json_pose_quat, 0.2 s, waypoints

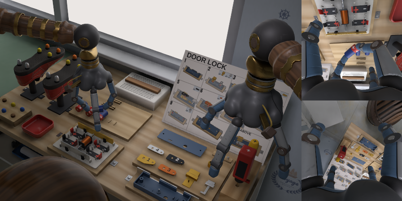R 594 -228 345, 0 0 -100, 0 100 0, 195, tips 0 -110 179, 109 0 179, 0 109 179, -109 0 179. L 598 348 125, 5 -3 -100, -81 58 -6, 43, tips 0 31 178, 115 0 177, 0 -31 178, -118 0 176. Base. Camera -8 -479 936, 58 54 -61, 70 -71 5
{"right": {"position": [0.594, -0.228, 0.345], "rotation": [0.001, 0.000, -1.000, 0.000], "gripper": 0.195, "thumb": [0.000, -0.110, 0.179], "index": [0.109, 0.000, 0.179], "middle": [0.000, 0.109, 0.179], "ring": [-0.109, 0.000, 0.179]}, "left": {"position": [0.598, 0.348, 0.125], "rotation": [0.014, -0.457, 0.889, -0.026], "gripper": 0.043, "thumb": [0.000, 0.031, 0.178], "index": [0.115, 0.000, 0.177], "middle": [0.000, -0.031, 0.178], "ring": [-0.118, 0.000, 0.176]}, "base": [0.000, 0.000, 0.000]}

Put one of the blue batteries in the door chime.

{"left": {"position": [0.584, 0.348, 0.125], "rotation": [0.015, -0.389, 0.920, -0.036], "gripper": 0.029, "thumb": [0.000, 0.017, 0.171], "index": [0.116, 0.000, 0.177], "middle": [0.000, -0.010, 0.168], "ring": [-0.117, 0.000, 0.176]}, "base": [0.000, 0.000, 0.001]}
